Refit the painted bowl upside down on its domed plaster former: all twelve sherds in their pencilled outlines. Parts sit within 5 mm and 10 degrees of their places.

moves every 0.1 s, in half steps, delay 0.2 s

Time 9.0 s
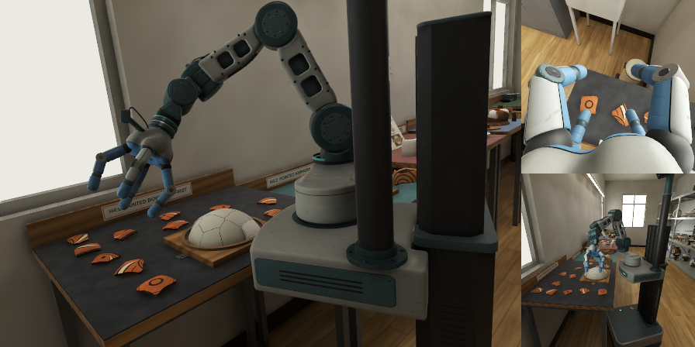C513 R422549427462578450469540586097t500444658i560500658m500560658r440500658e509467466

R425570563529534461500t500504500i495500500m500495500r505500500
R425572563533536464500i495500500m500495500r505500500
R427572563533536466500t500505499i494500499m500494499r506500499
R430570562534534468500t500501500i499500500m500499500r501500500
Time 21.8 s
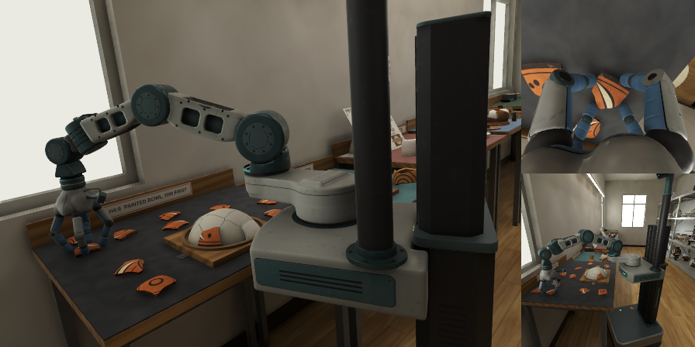C513 R371588475500600498407499464059t500462658i539500658m500541657r460500658e439501464

Rt500504498i494500498m500495499r505500498
Rt500506498i491500497m500492498r508500498
Rm500493498r508500498
Ri493500498
Rt500504499i493500498m500494498r506500498
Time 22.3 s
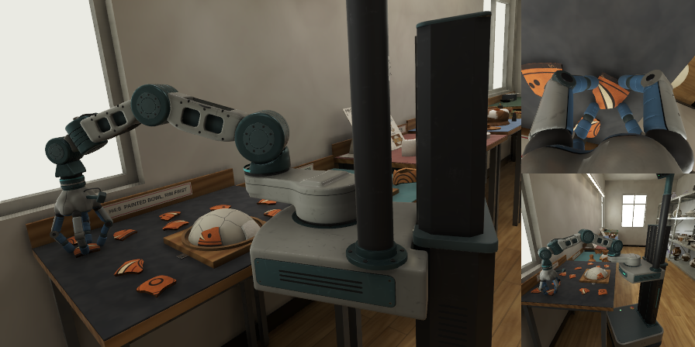C513 R371588475500600498407499464050t500467657i533500656m500536657r465500657e439501464

Rt500505499i492500498m500494499r507500498
Rt500505498i491500497m500493498r509500497
Ri490500497m500492498r510500497
Rt500506498i488500496m500491497r511500496
R500500500t500507498i487500496m500489497r512500496
R500494500i486500495m500488496r513500495
R500476500t500508497i485500494m500487495r515500495
R500458500t500508496i484500493m500485494r515500494
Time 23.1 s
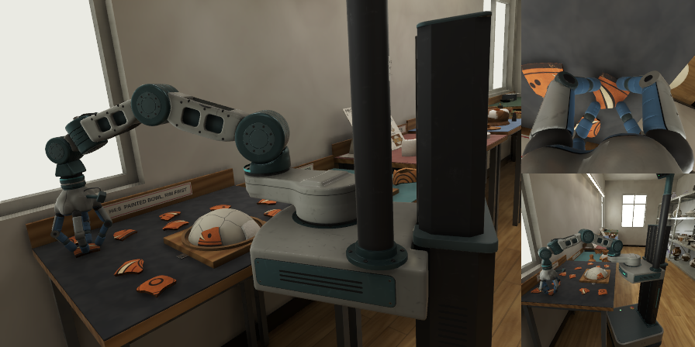C513 R371588475500600498407499464045t500471656i532500657m500534657r467500656e439501464

R500456500t500509497i483500493m500483494r516500494e508488501
R500464500t500509496i481500492m500481492r517500493
R500480500
Rt500509496i480500491m500479491r518500492
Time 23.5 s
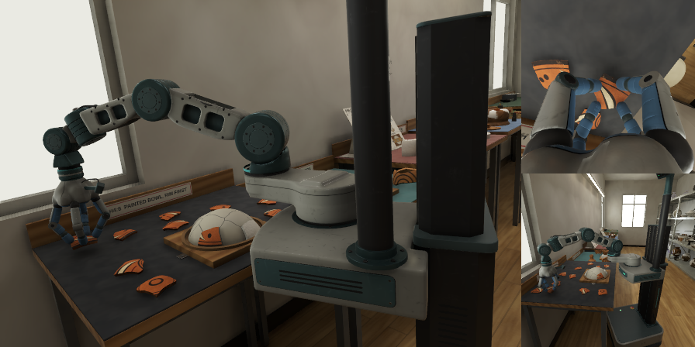C513 R371580475500600499407499464045t500472655i532500656m500536657r468500656e441498464

R500500500
hold
hold
B493500500
B481500500
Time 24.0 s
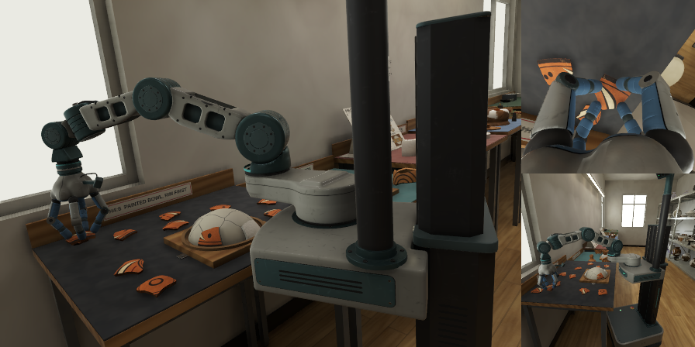C513 R371578475500600498407499464045t500473655i532500656m500537657r469500656e441498464

B468500500
B457500500
B449500499
B443500499
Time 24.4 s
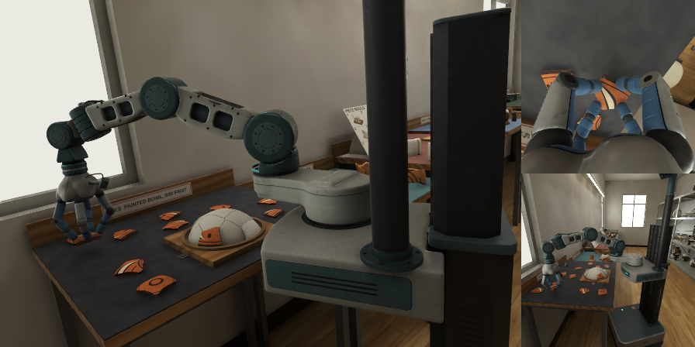C513 R382579469500600498407499464045t500473655i532500656m500537657r469500656e452498458

B440500499
B440500500
B444500500
B451500500
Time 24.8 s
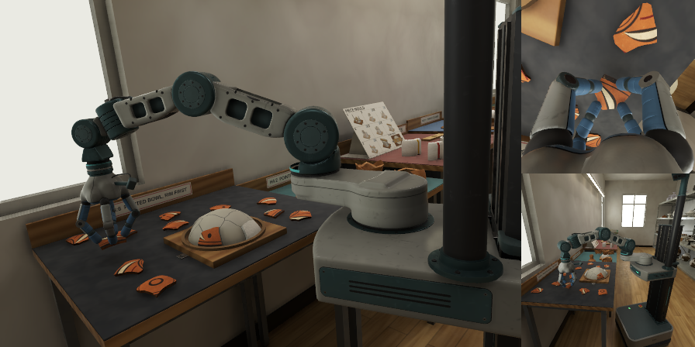C513 R406578457500600498407499465045t500473655i532500656m500537657r469500656e476498446

B459500499
B470500499
B483500500
hold
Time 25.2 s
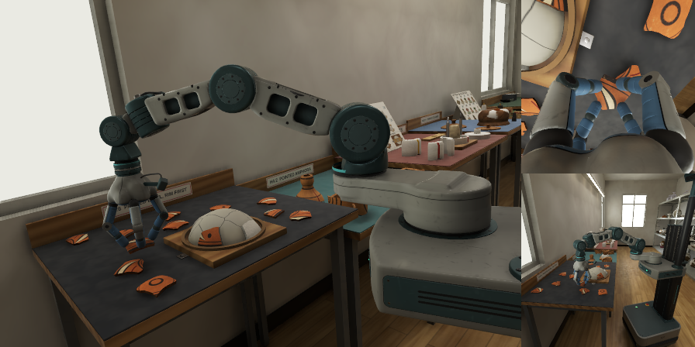C513 R422578449500600499406499465045t500473655i532500656m500537657r469500655e493498438

hold
hold
hold
hold
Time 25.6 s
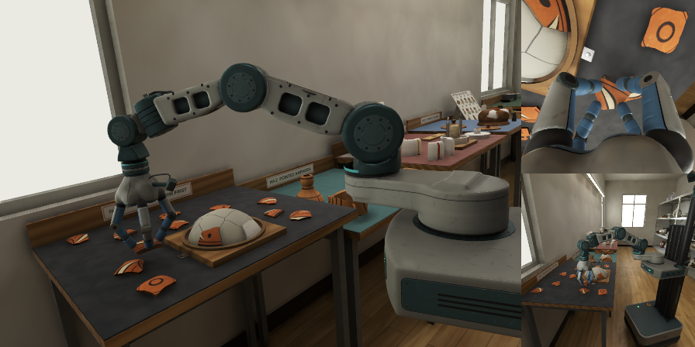C513 R424579448500600498406499465045t500473655i532500656m500537657r469500655e494498437

hold
R518496498506502503500
R541490497515504508500
R571480495527506513500
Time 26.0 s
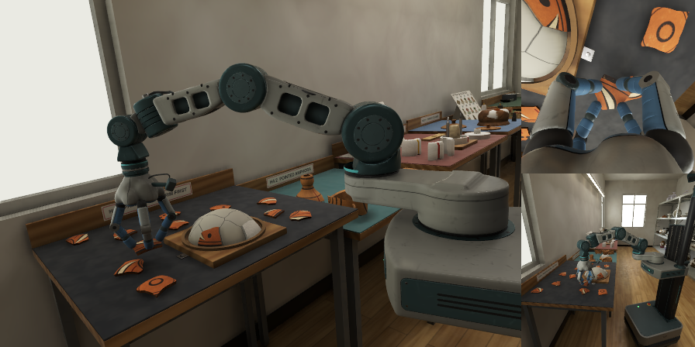C513 R424579448499600499406499465045t500473655i532500656m500537657r469500655e495496437

R599474494536508517500
R618472493544510520500
R626470494546510522500
R626470494547510524500
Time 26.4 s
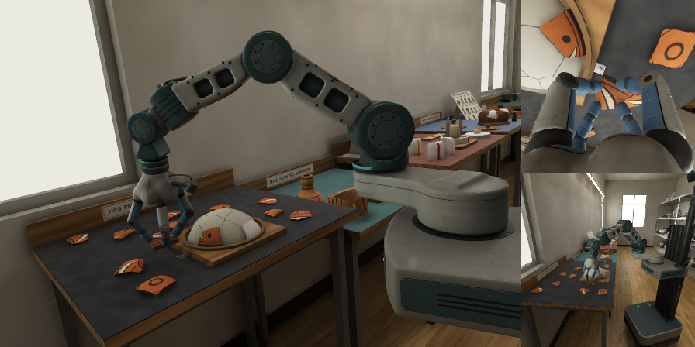C513 R444574448487596525405495470045t500474655i532500656m500537657r469500655e516478430

R622474495545510524500
R609482498542510521500
R591494501534508518500e543498461
R557514509523504513500
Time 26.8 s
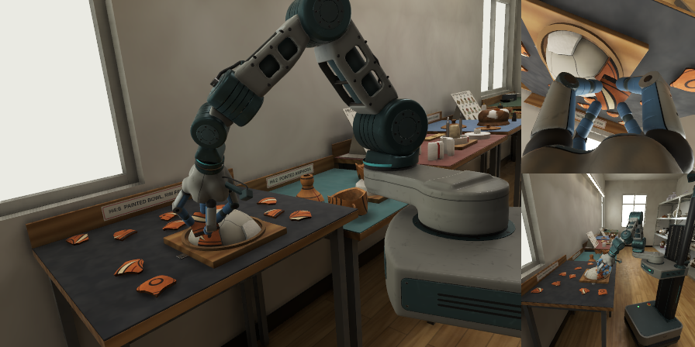C513 R470568448473579555405486473045t500474655i531500656m500537657r469500655e535468421

R528532516513504508500
R506534513
R499526508
R499514504500500498500
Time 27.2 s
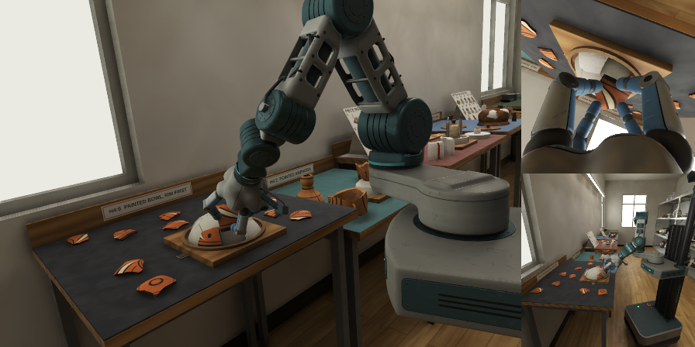C513 R477572451469570564405482473045t500474655i531500656m500537657r469500655e535471416

hold
hold
hold
R499504504500502498500
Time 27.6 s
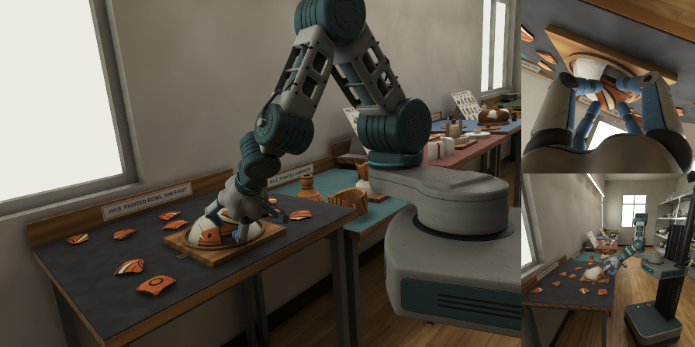C513 R477574451469570564405483473045t500474655i531500656m500537657r469500655e534472415

R499510506
R497516506500502498500
R497516506500502498500
R497514506500502498500
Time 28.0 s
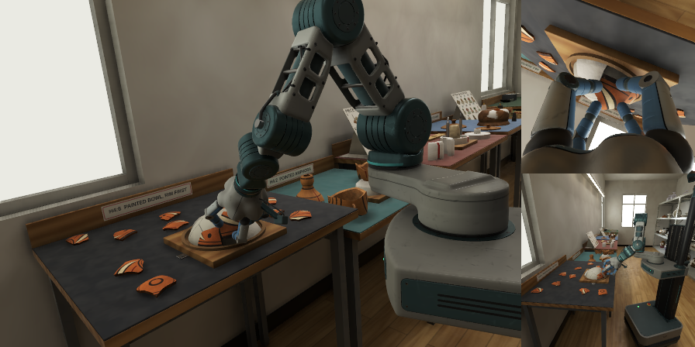C513 R477576452471570565405484474045t500474655i531500656m500537657r469500655e532474415

R499510504
hold
hold
R500500500
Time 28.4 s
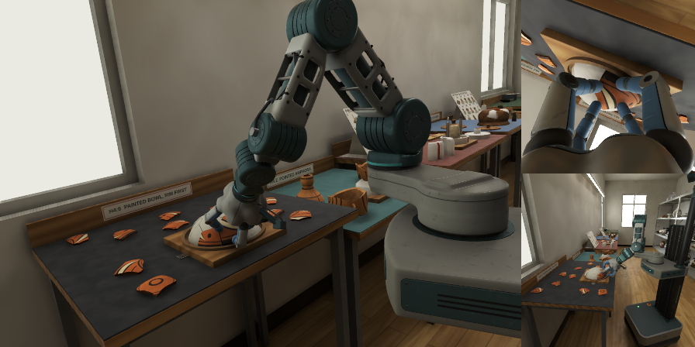C513 R477579453472571565404485475045t500474655i531500656m500537657r470500655e530475414

hold
Ri481500492m500478492r516500493
Rt500500499i490500496m500486495r508500497
Rt500486502i507500500m500502499r492500501
Rt500476503i519500501m500513500r480500502
Rt500477503i522500502m500516501r478500502
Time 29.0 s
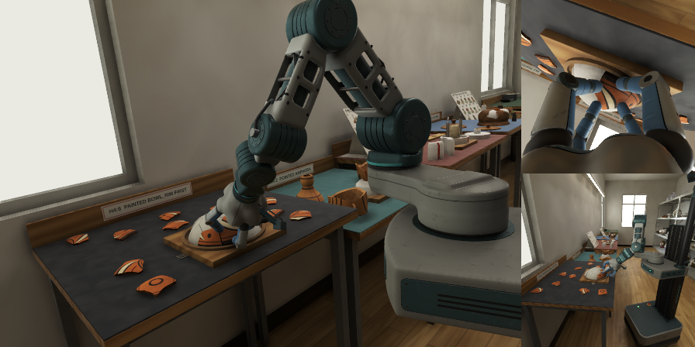C513 R477579453472571565404485475051t500467655i533500656m500537656r467500656e530475414

Rt500486501i521500501
Ri522500501m500507500r493500500
Ri523500502m500502500r498500500
Ri525500502
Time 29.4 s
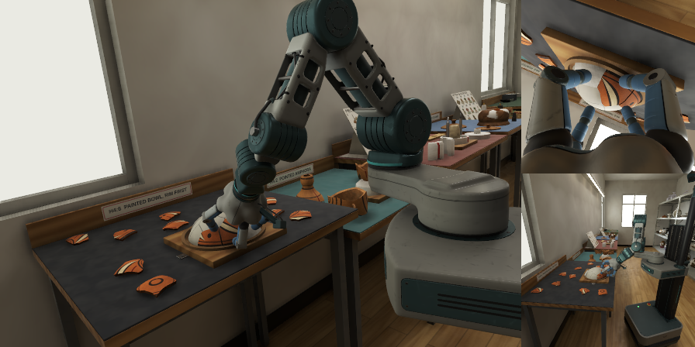C513 R477578453472570565404485476085t500448657i540500655m500552657r448500657e530475415

Ri527500503
Ri529500502
R501506496i531500502
R501506494i534500502
R501506494i535500502
R501504492i537500501
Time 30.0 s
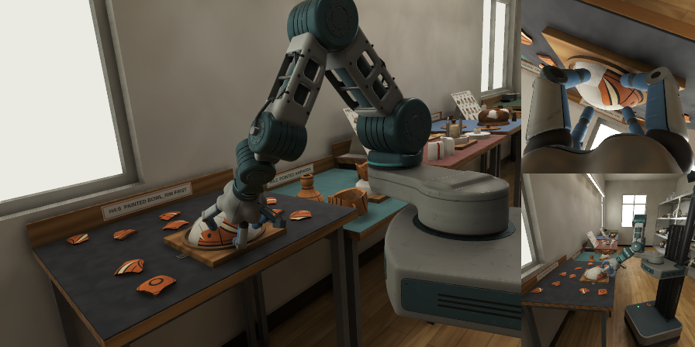C513 R477577454472570565404484476085t500448657i542500655m500552657r448500657e530475415

R503500488i538500501
R504492484i539500500
R508480481498498498500i537500499
R512468485497496496500i518500499
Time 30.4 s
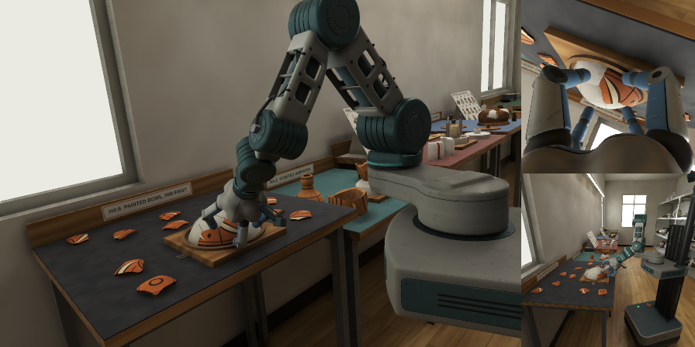C513 R477576452472571565404485476085t500448657i555500658m500552657r448500657e532473415

R516460516495494491500i493500500
R518462549492490487500i477500501
R520470583486484480500i477500501
R523476606485478476500
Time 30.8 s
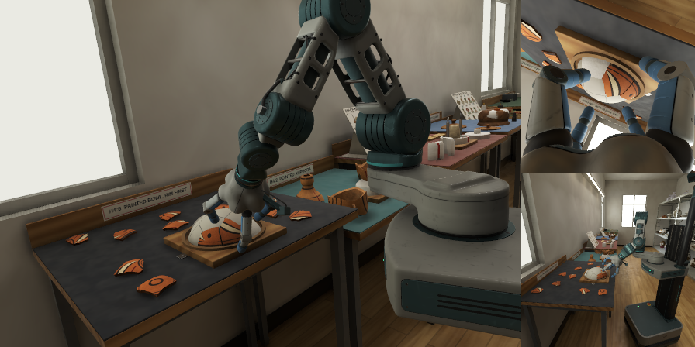C513 R480568455474575561405490471085t500448657i568500658m500552657r448500657e540467422

R524482616483476478500i492500500
R524486616481476477500
R522492616481474477500
R520500615482474480500
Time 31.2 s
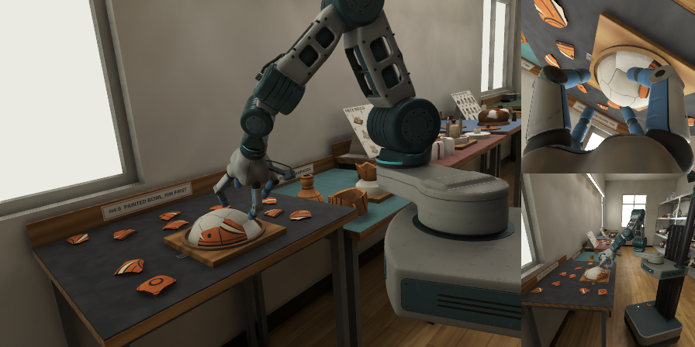C513 R485565475478585548409500458085t500448657i553500658m500552657r448500657e552463438

R522508616482474482500
R522514616480472481500
R522520616480472483500
R522526616480472485500e483548589
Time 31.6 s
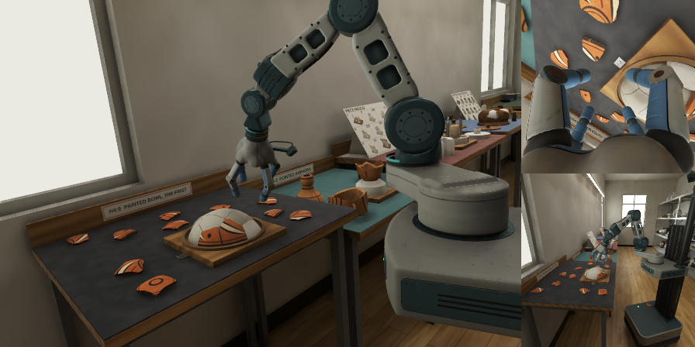C513 R490566503486594530421507439085t500448657i552500658m500552657r448500657e552467453

R522532612479472487500e480560592
R522536612481474488500e476570592
R517538605483474490500
R516538593483478492500
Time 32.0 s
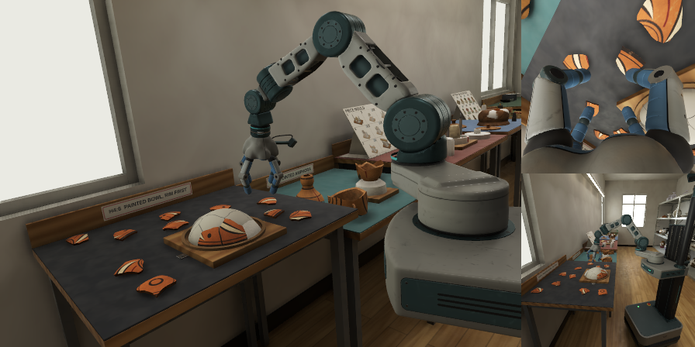C513 R495572524491599514434505425085t500448657i552500658m500552657r448500657e547480472

R513530570489484495500
R506518545494490497500
R501506520498494500500
hold
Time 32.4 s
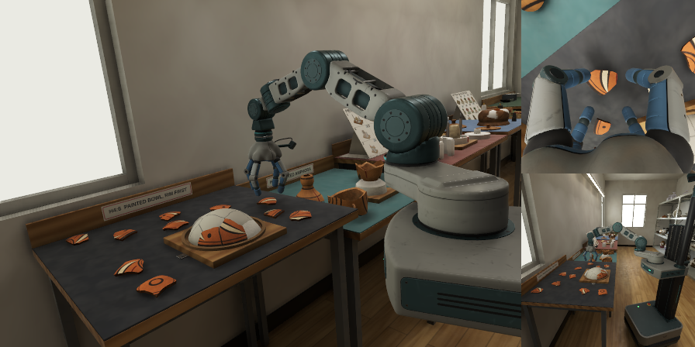C513 R498579541497600501447499415085t500448657i552500658m500552657r448500657e542495486

hold
R500500500
R500502500t500505500i495500500m500495500r505500500
R500512500
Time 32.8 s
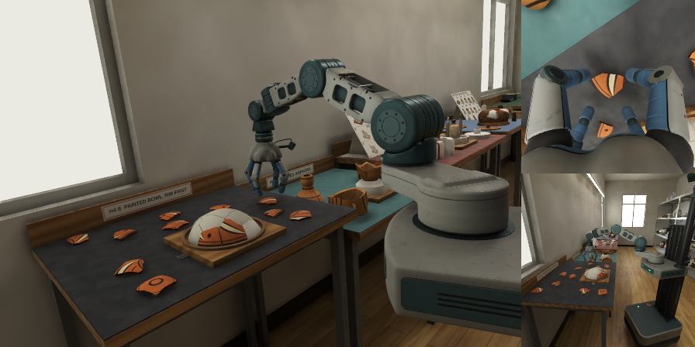C513 R498580543496600501448499414085t500448657i552500658m500552657r448500657e542496487

R500524500502502500500t500505500i494500500m500495500r505500500
R500534500t500505500i494500500m500495500r505500500
R500534500502500502500t500505500i494500500m500495500r505500500
R500526500t500505500i494500500m500495500r505500500
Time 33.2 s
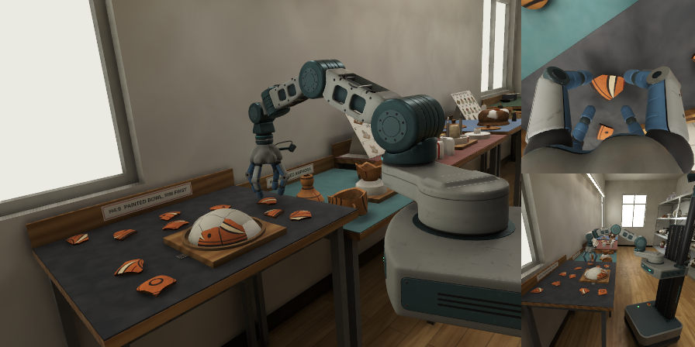C513 R498584543496600501447499415074t500454657i546500658m500547658r453500657e541497487

R500516500t500505500i494500500m500495500r505500500
Rt500505500i494500500m500495500r505500500
Rt500505500i494500500m500495500r505500500
Rt500505500i494500500m500495500r505500500
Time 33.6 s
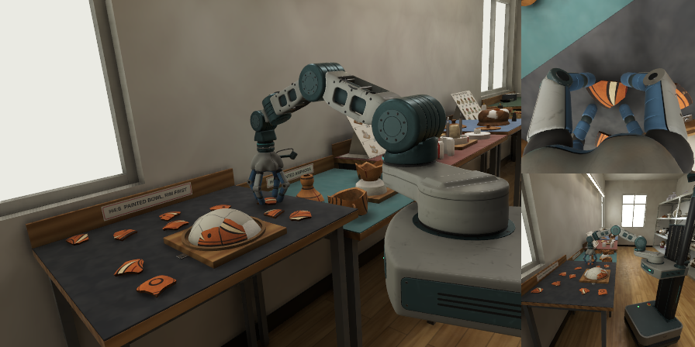C513 R498588543496600502448499415063t500460657i540500658m500542657r458500657e541498488

R500500500t500505500i494500500m500495500r505500500
Rt500505500i497500500m500495500r505500500
Rt500505500i499500499m500495500r499500500
Rt500501500i496500499m500499500r502500500
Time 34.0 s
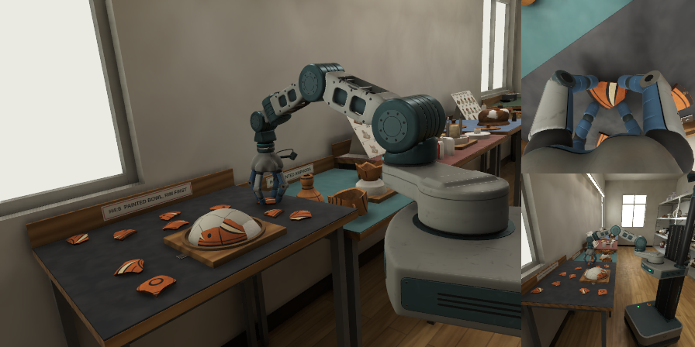C513 R498588543495600502448499415051t500466658i535500658m500536658r463500658e541498488

Rt500504498i489500496m500492497r509500497
hold
Rt500505498m500491497
Rt500504499i492500498r507500498
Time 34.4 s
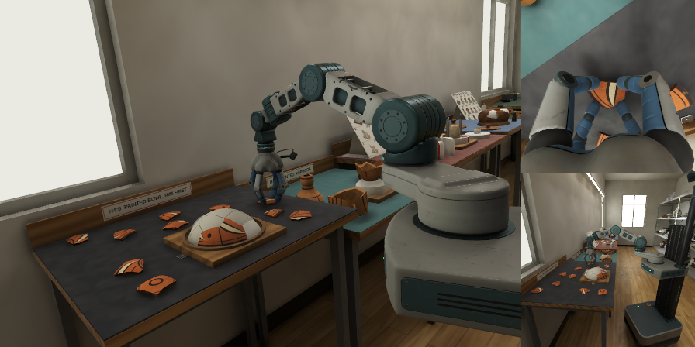C513 R498588543495600502448499415043t500469656i530500656m500531656r467500657e541498488

Rt500504499i491500497m500494498r508500497
Rt500504499i490500497m500493498r510500497
Ri489500496m500492497r511500496
Rt500505499i487500496m500491497r512500496
Rt500506498i486500495m500489496r513500495
R500500500i485500495m500488496r515500495
R498494500t500507497i484500494m500487495r516500494
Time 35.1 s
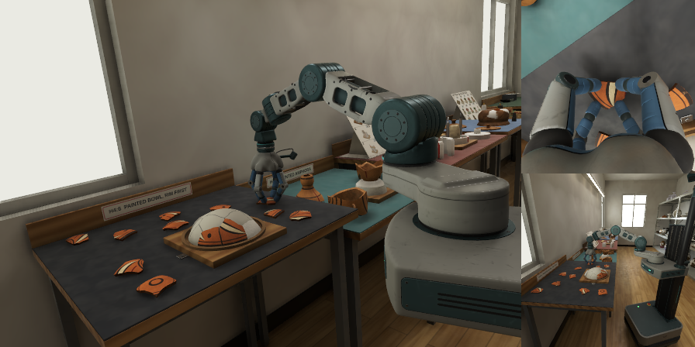C513 R498588543496600502448499415039t500471656i530500657m500530656r467500657e541498487

R500476500t500508497i483500493m500486495r517500494
R500460500t500509496i481500492m500485494r518500493
R500456500t500510496i480500491m500483493r520500492
R498462500
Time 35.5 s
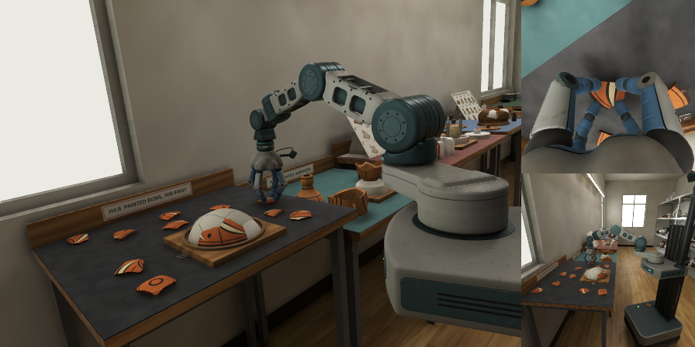C513 R498583543495600502448499415039t500471656i530500657m500530656r467500657e542496487

R500478500t500511495i478500490m500481492r522500491
hold
hold
hold
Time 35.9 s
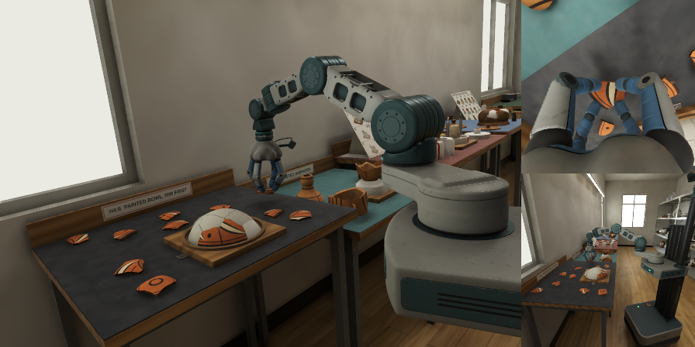C513 R498578543495600502448499415039t500471656i530500657m500530656r467500657e542494486

R500498488498510502500
R499496476497524508500
R497490457492542513500
R499486443488558517500
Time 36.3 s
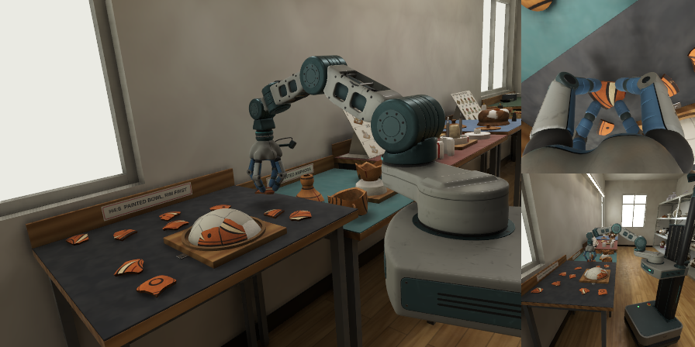C513 R498578541493600501441497419039t500471656i530500657m500530656r467500657e544491485

R498486433483566520500
R497486427481570522500
R497484427477572521500
R495484427473570521500e542464471
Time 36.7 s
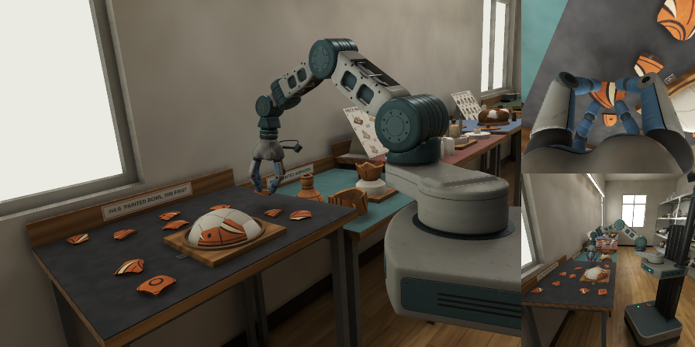C513 R497575527479598497412480456039t500471656i530500657m500530656r467500657e551480479

R497484427469570520500
R497484425465568518500
R495484425464566518500
R495486427462566517500
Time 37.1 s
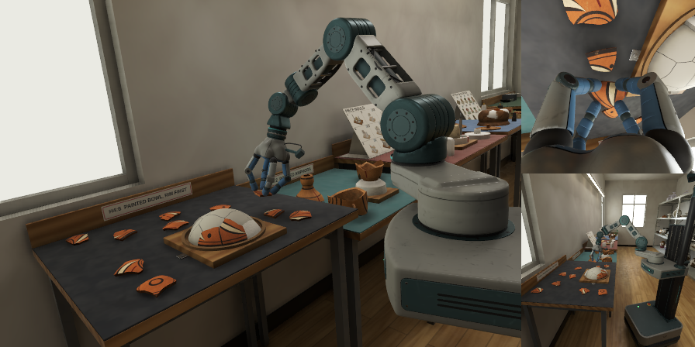C513 R496572511463592492408464511039t500471656i530500657m500530656r467500657e559472472

R499486429460564517500
R499486427456562515500
R497486427452560514500
R495488429452558514500
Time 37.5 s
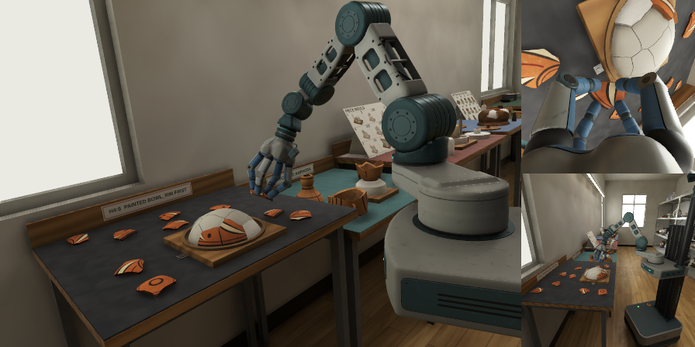C513 R495569495447584488430465563039t500471656i530500657m500530656r467500657e565467466

R494494437456550513500
R491504444461540509500
R485522460473526507500
R483538478486514502500
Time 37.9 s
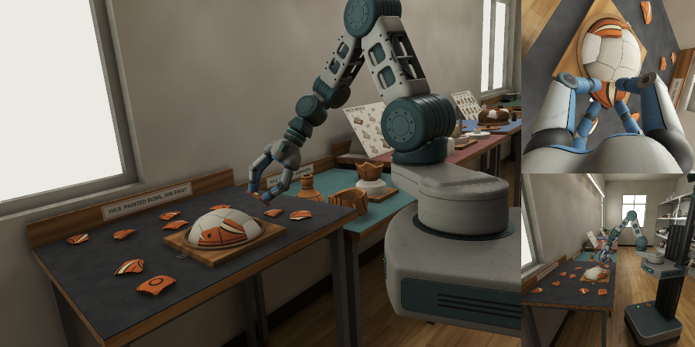C513 R493567481435575485463487592039t500471656i530500657m500530656r467500657e567465462

R485536490
R490524497
R496512499
hold
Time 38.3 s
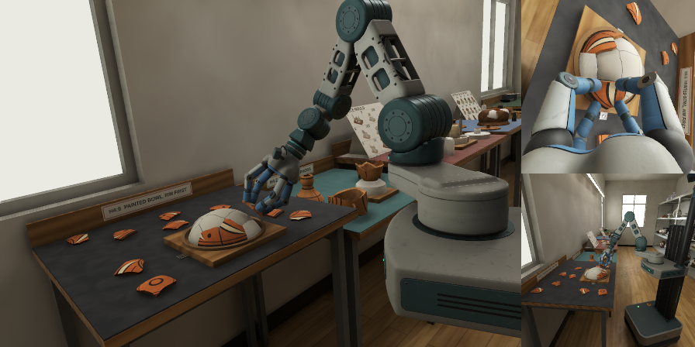C513 R490574478433573484469492595039t500471656i530500657m500530656r467500657e562468466

R500500500
hold
R500500500500500502500
R498504500
R496508499
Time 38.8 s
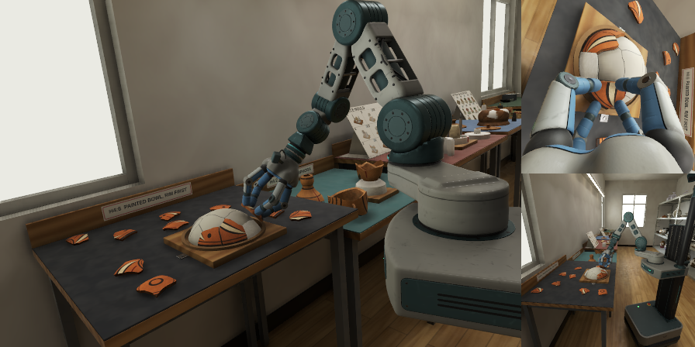C513 R490575478433573484469492595039t500471656i530500657m500530656r467500657e561468467

R492512499
R494514499
R496512499
R496508499502502502500
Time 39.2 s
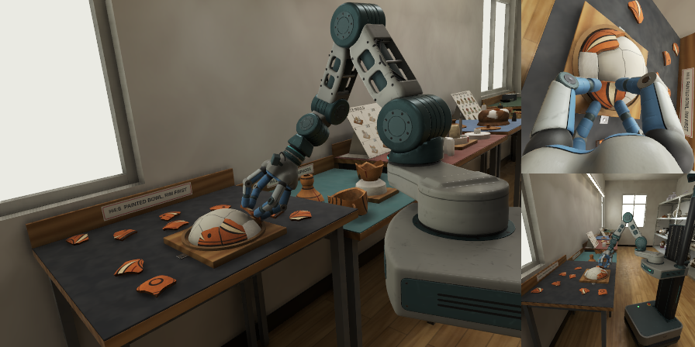C513 R489577477433572484469492595039t500471656i530500657m500530656r467500657e559470469

hold
R500500498500500500500
hold
hold
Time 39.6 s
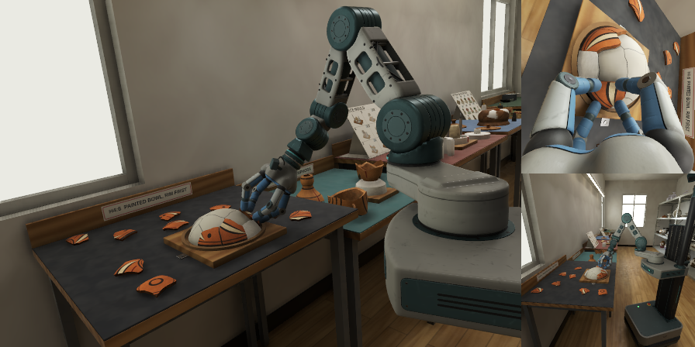C513 R488578477432572485470491595039t500471656i530500657m500530656r467500657e559470470

Ri479500490m500482492r521500491
R500498500t500502498i489500495m500492496r511500495
R502496500t500486502i509500500m500510501r493500500
R504496501t500475502i523500501m500524502r479500501
R508490501t500475502i527500501m500527502r476500501
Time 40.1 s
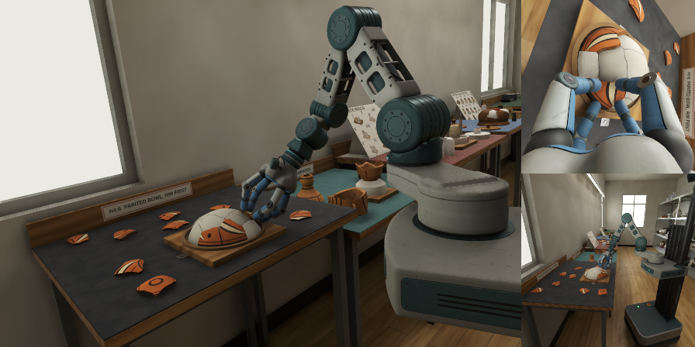C513 R488578477432572485470491595048t500465656i532500656m500532656r466500656e559470469

R514484504i520500501m500519501r482500501
R525476509499502496500i509500500r486500501
R532468520499504490500r496500500
R536478537499510474500
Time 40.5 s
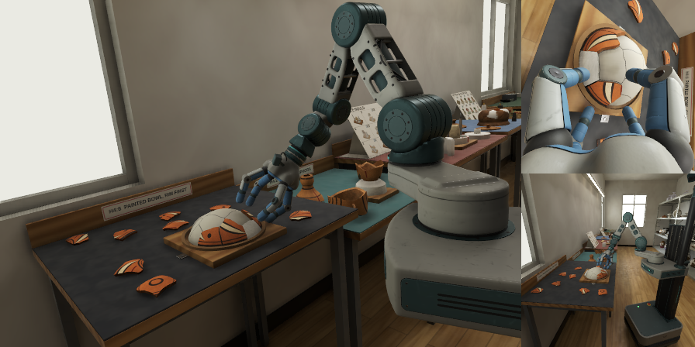C513 R492573479434573485470492595091t500445657i555500658m500555658r445500658e563468467

R537496557497518457500r501500500
R535514575499528443500
R535524587502534434500
R533526587504536434500
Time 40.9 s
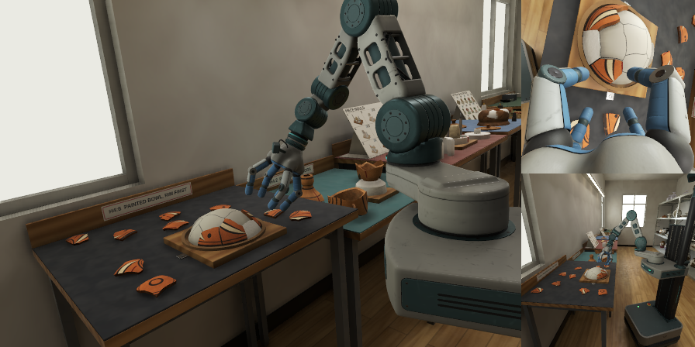C513 R501574493460591493484501599091t500445657i555500658m500555658r445500658e563464461

R532524581508534438500
R525518560510526453500e437526516
R514512536508518469500
R508506519506510483500
